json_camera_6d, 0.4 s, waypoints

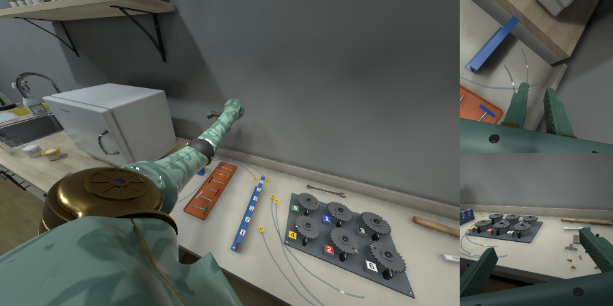R 516 447 57, 13 -52 84, 97 -9 -20, 110. L -95 -93 814, -55 46 69, 6 -81 59, 22. Base. Head 52 36. Camera 594, 0 -81 -59
{"right": {"position": [0.516, 0.447, 0.057], "rotation": [-0.183, -0.847, -0.500, 0.975, -0.090, -0.204], "gripper": 0.110}, "left": {"position": [-0.095, -0.093, 0.814], "rotation": [-0.831, -0.368, -0.416, 0.062, -0.806, 0.589], "gripper": 0.022}, "base": [0.000, 0.000, 0.000], "head": [0.906, 0.628]}

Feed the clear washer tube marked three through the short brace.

{"right": {"position": [0.516, 0.447, 0.057], "rotation": [-0.183, -0.846, -0.500, 0.975, -0.091, -0.204], "gripper": 0.110}, "left": {"position": [-0.100, -0.091, 0.812], "rotation": [-0.831, -0.368, -0.417, 0.034, -0.782, 0.623], "gripper": 0.022}, "base": [0.000, 0.000, 0.000], "head": [0.906, 0.628]}
